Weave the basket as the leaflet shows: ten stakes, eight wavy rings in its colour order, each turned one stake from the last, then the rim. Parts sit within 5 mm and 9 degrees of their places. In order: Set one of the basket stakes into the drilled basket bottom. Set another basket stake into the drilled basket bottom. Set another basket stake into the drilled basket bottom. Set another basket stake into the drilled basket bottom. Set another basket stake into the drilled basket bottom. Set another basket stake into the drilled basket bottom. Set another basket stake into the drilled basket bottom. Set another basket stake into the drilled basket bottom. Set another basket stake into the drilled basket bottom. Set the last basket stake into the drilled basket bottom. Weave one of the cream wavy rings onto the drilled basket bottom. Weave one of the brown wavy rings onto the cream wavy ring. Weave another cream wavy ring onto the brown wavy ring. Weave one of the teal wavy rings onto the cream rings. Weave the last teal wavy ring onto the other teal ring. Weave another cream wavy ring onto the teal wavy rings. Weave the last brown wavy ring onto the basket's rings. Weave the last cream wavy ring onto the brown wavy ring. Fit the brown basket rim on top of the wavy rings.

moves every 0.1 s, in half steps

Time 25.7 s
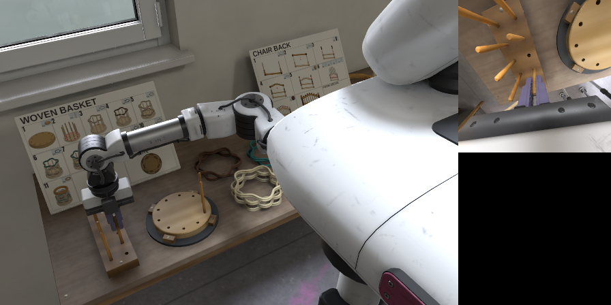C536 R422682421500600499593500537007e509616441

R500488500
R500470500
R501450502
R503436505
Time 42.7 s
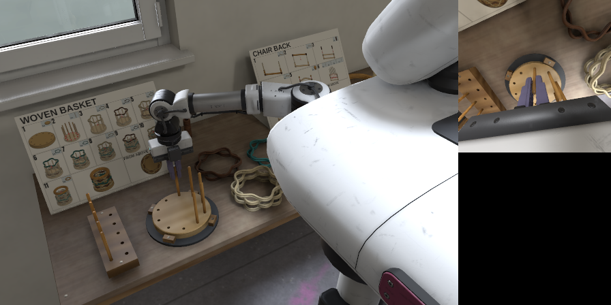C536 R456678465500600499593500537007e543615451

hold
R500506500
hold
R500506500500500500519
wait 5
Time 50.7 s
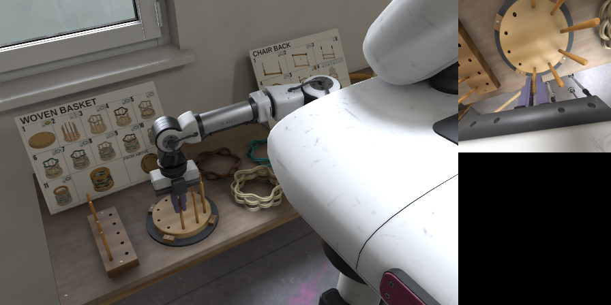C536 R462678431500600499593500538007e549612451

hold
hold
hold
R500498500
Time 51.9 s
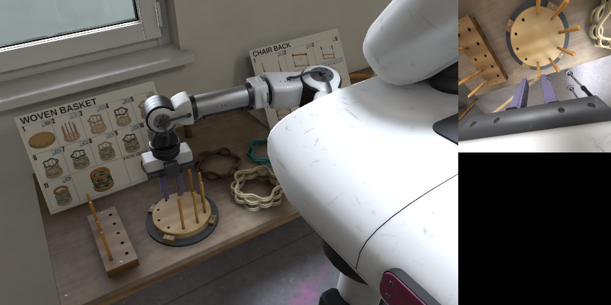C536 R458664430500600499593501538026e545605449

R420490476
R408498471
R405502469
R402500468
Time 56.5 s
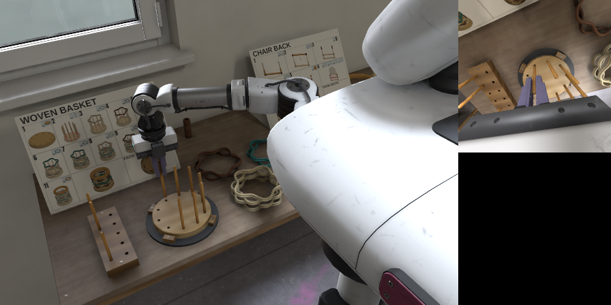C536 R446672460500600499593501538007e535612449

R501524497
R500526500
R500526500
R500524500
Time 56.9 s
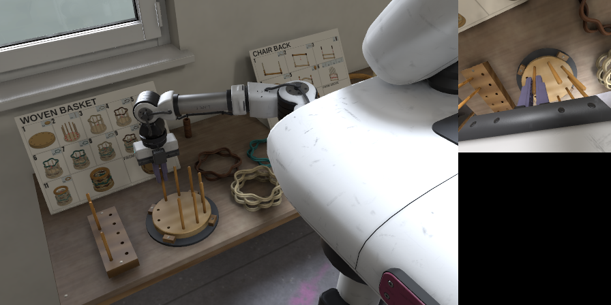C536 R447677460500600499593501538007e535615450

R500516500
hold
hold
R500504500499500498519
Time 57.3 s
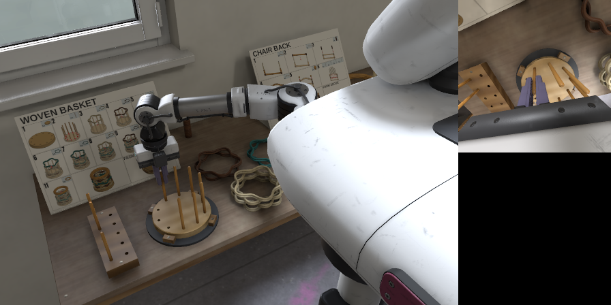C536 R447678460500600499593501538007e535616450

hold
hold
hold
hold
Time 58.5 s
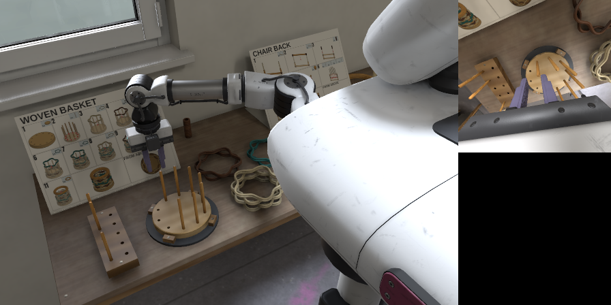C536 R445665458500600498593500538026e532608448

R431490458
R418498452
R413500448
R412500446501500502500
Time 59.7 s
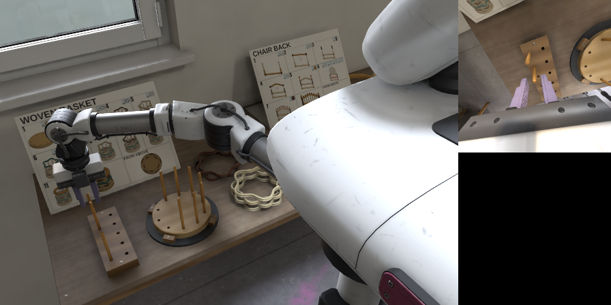C536 R404674434501600498593500538026e493616430

R500548500
R500532500
hold
hold
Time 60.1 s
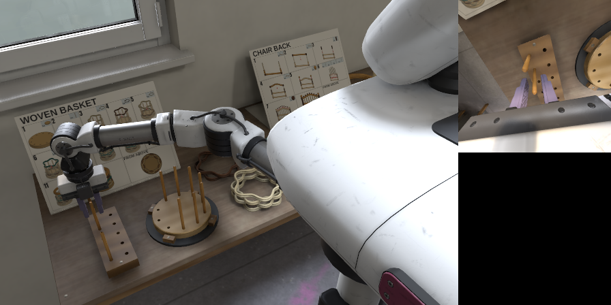C536 R404681434500600498593500538026e493619430

hold
hold
R500500500500500500474
hold
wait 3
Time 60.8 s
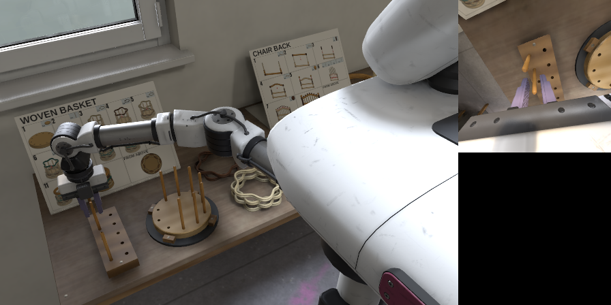C536 R404681434500600498593500538016e493619431

hold
hold
hold
R500498500
R500482500
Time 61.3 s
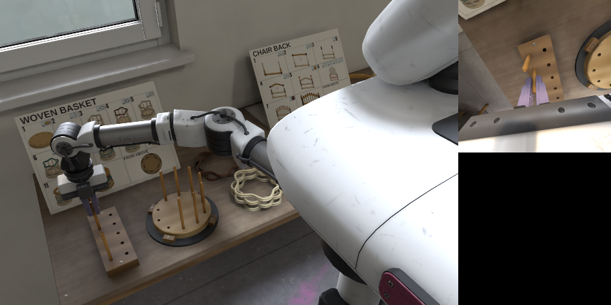C536 R404681434500600498593500538007e493619431

R500460500
R504442500
R512436500
R530450500
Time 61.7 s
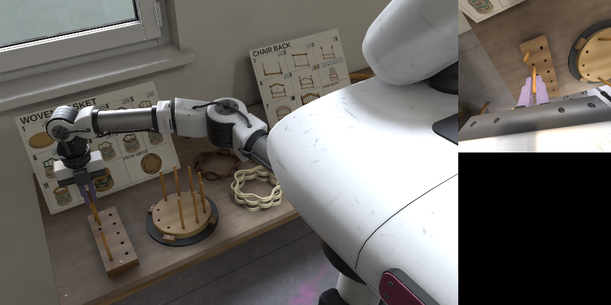C536 R406669434500600499593501538007e494614431

R550470500
R575488499
R591496499
R599500497
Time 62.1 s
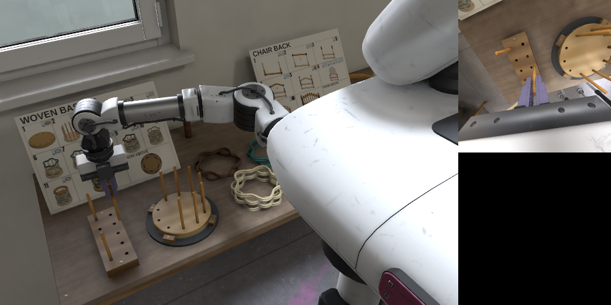C536 R422666434499600499593501538007e509610440

R602502498
R602502498
R599502497
R586506498
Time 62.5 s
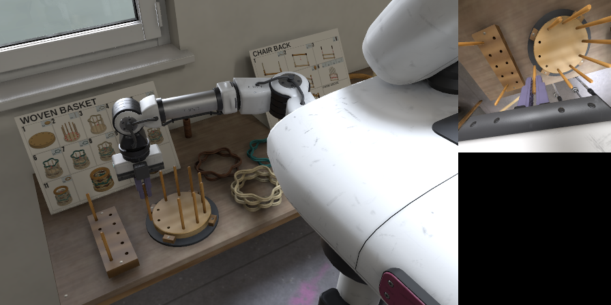C536 R443666433499600499593501538007e530608447

R568512499
R543522499
R522526499
R506518499
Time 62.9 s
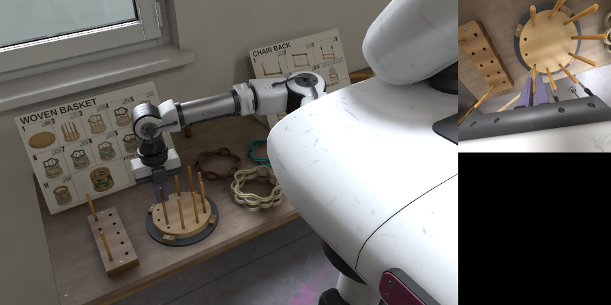C536 R451671433500600499593500538007e539609449

hold
R500502500
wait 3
R500508500
R501516502
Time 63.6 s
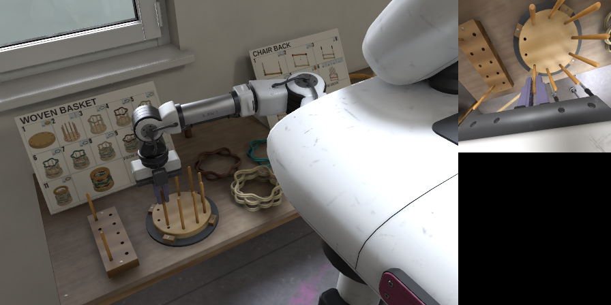C536 R451671433500600499593500538007e539610449

R500522500
R500524500
R500526500
R500524500
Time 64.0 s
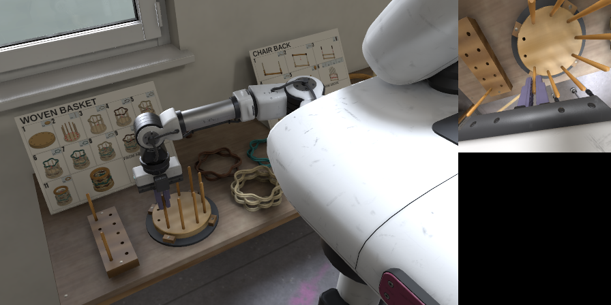C536 R451677433500600499593500538007e539612450

R500514500
hold
hold
R499506503499500498519
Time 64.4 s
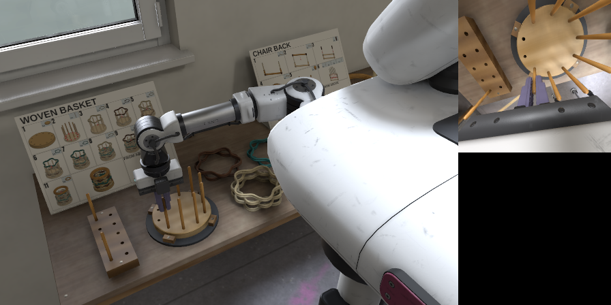C536 R451678433500600499593500538007e539613450

hold
R500506500500500500500
hold
hold
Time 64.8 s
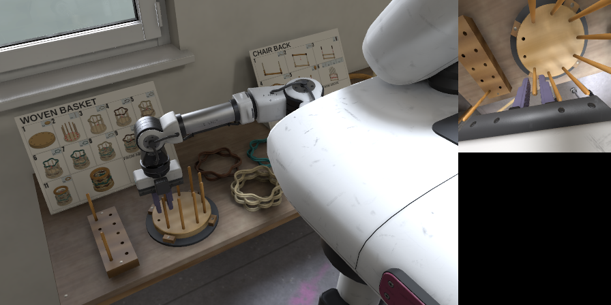C536 R451679433500600499593500538026e539613450

hold
R500496500
R500480500
R500458500
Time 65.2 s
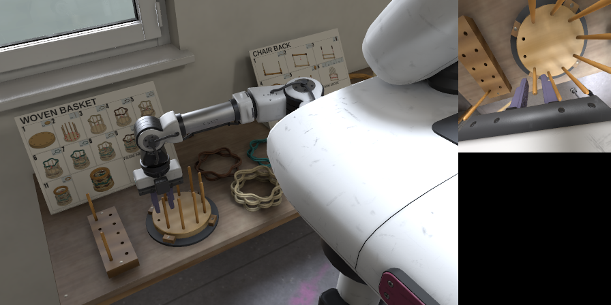C536 R451677433500600499593500538026e539612450

R497438499
R493430495
R476444481
R457466469
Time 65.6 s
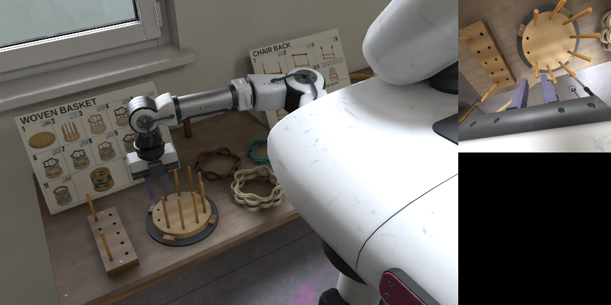C536 R449664431500600499593500538026e537606448

R439486452
R424496442
R418500436
R419502437
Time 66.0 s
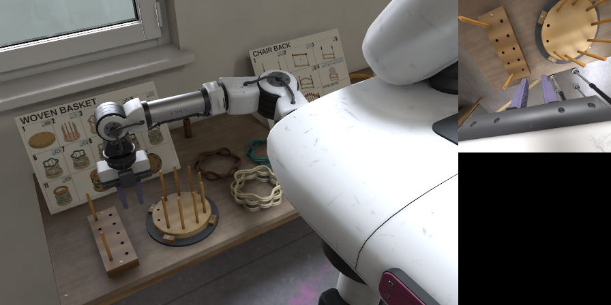C536 R434662420501600499593500538026e520605443

R423504440
R431512447
R451530461
R469548478
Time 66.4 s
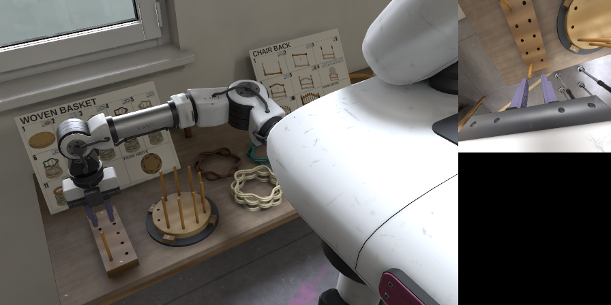C536 R421664410501600499593500538026e504607436

R485562490
R496566497
R502556499
R500542500
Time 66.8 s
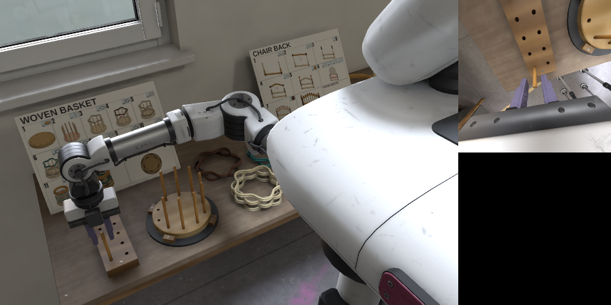C536 R418678408501600499593500538026e502614436

R500524500
hold
hold
hold
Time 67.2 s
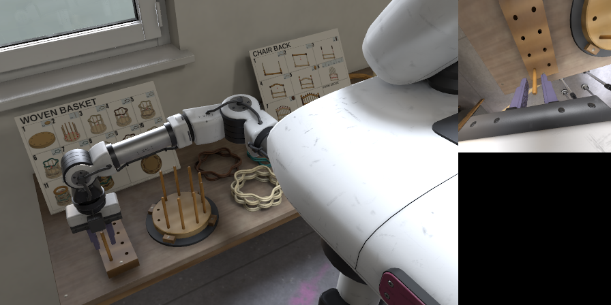C536 R418681408501600499593500538026e502615437

R500500500501500502474
hold
R500500500500500500500
hold
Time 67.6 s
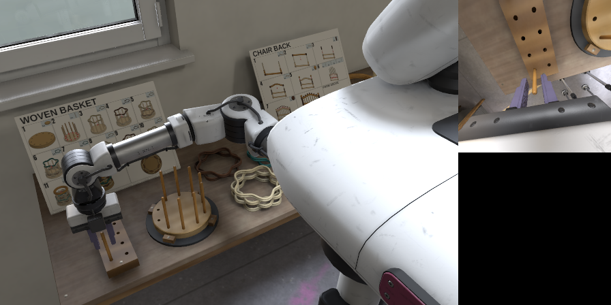C536 R418681408500600499593500538025e502615437

hold
hold
hold
hold
R500488500
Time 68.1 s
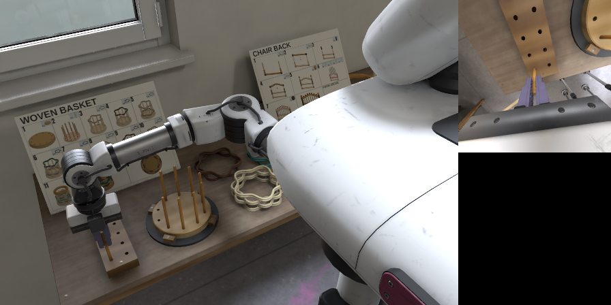C536 R418681408500600499593500538007e502615437

R500470500
R501450502
R503436505
R511440519
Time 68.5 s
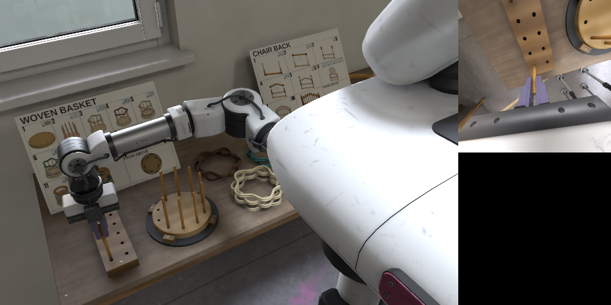C536 R418672408500600499593500538007e503610436

R521460538
R532482558
R541494578
R547500588
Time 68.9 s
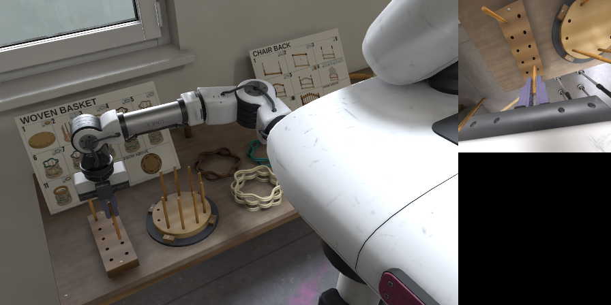C536 R425666420500600499593501538007e512608441

R551500591
R551500591
R549500592
R545504585
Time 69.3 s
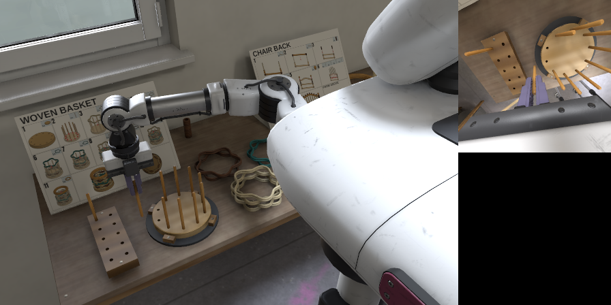C536 R436666439500600499593501538007e525609446

R539508570
R527516549
R515524526
R506524510
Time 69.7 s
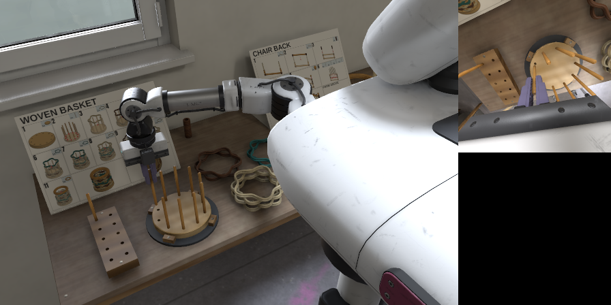C536 R442670450500600499593501538007e531611448

R502514503
hold
hold
R500508500
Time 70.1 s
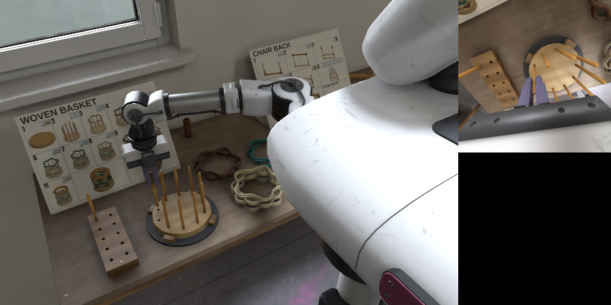C536 R442671450500600499593501538007e531612448

R499516498
R499522498
R499524498
R500526500
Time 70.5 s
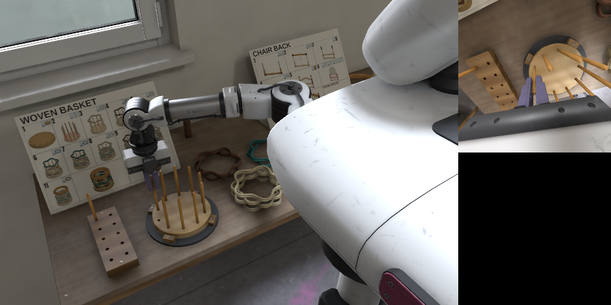C536 R442676450500600499593501538007e531614449

R500526500
hold
R500504500
hold
hold
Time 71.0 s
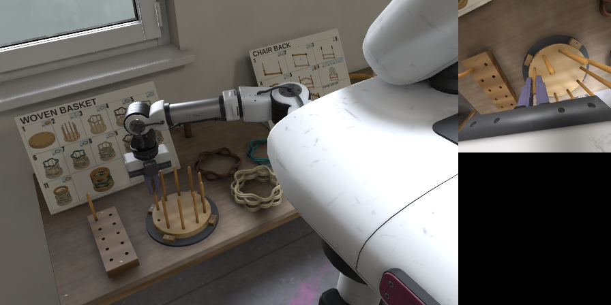C536 R442679450500600499593501538007e531615449

R500502500499500498519
hold
R500502500500500500500
hold
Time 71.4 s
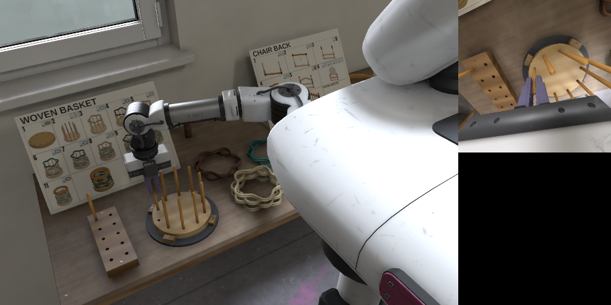C536 R442679450500600499593500538012e531615449

hold
hold
R500500500
hold
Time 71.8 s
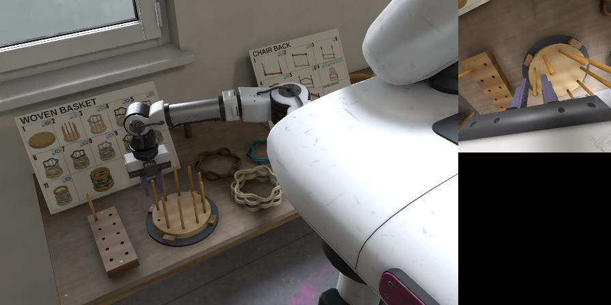C536 R442679450500600499593500538026e531615449

R500490500
R500468500
R498446501
R495430498
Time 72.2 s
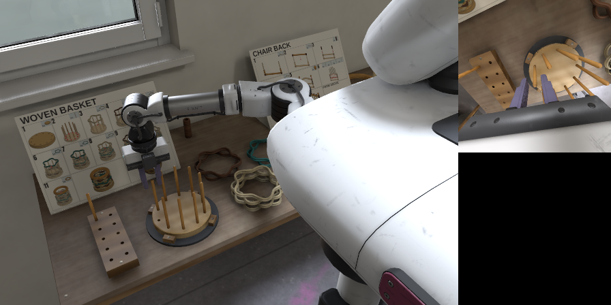C536 R442671450500600499593501538026e531612448

R481436495
R459456493
R434476489
R412490485
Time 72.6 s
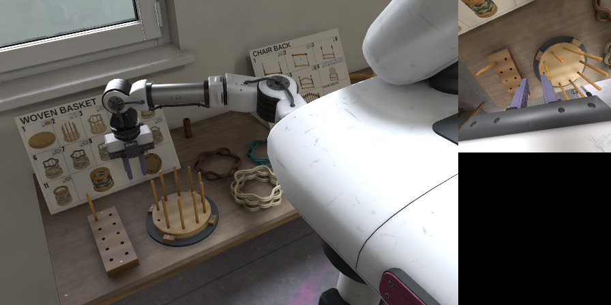C536 R431662449500600498593501538026e523608445

R400498480
R395500481
R398502481
R403506483
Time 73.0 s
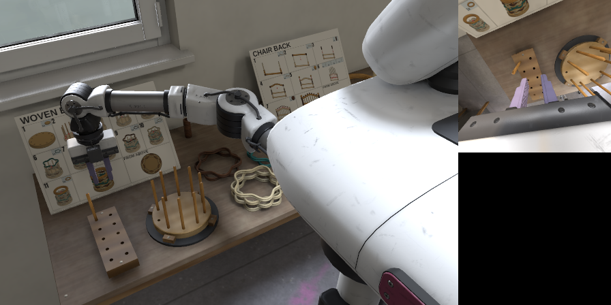C536 R410662445501600498593500538026e500610434

R421520487
R447540491
R471556498
R488566500
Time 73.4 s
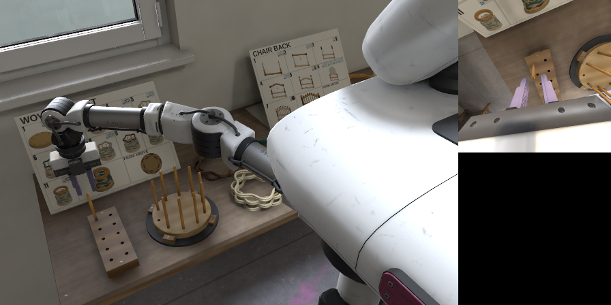C536 R400672443501600498593500538026e487615424

R497564502
R500554500
R501534502
R500514500
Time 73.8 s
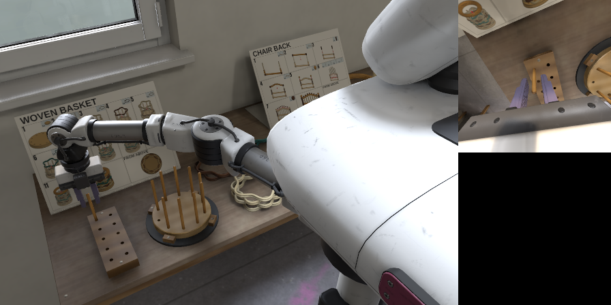C536 R400681443500600498593500538026e487621425

hold
hold
hold
R500500500500500500474
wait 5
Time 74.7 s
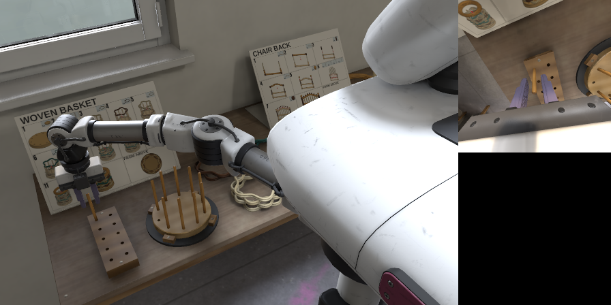C536 R399681443500600498593500538022e487621425

hold
hold
hold
hold
R500488500
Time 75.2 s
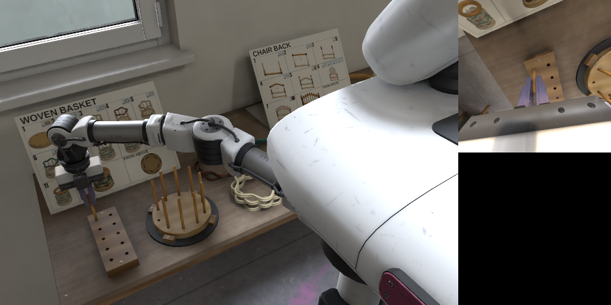C536 R399681443500600498593500538007e487621425

R500466500
R503446501
R510434501
R530442500
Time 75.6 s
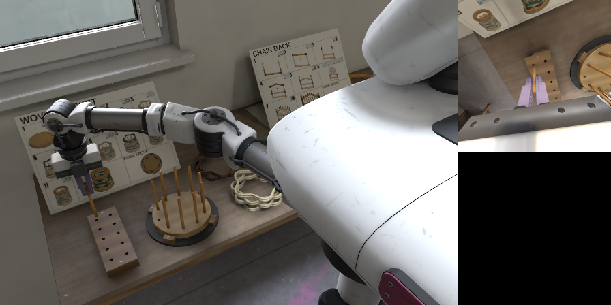C536 R401669443500600498593501538007e488616425

R555464497
R582486495
R603498495
R612502495
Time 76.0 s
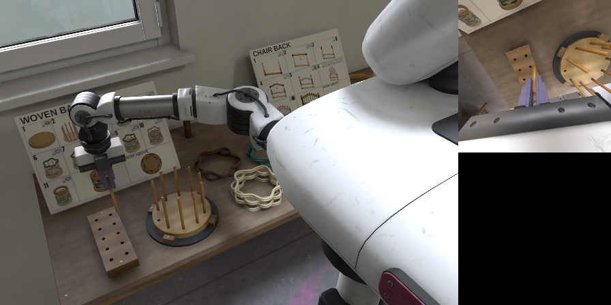C536 R419666442500600499593501538007e506611438

R612502492e610480549
R605504492
R595508493
R571516495
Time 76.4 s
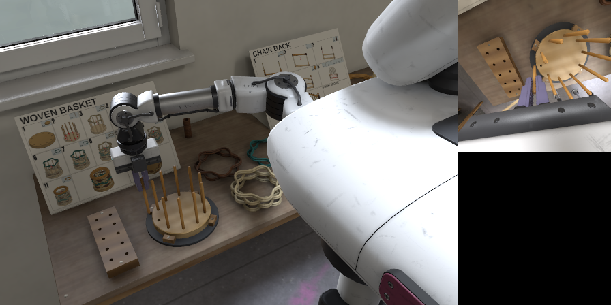C536 R440667440500600499593501538007e528608446

R540526498
R516526500
R504516500
hold
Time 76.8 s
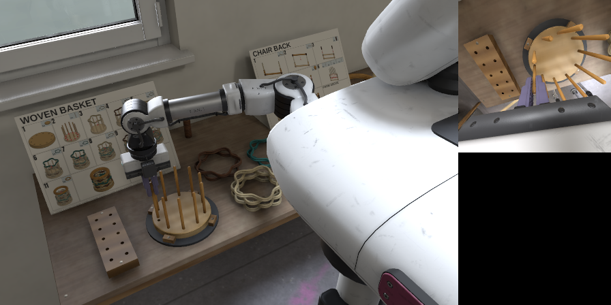C536 R444671440500600499593500538007e533609448

hold
hold
R500508500
R501516502
R501522502
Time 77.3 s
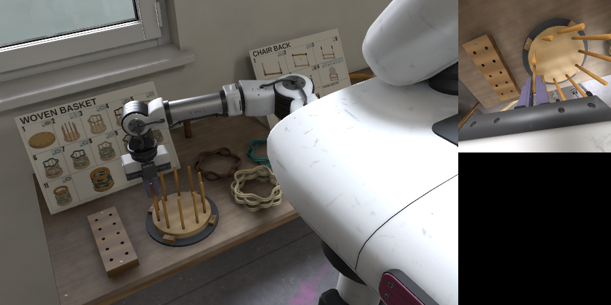C536 R444673440500600499593500538007e533610448

R500526500
R500528500
R500524500
R500514500
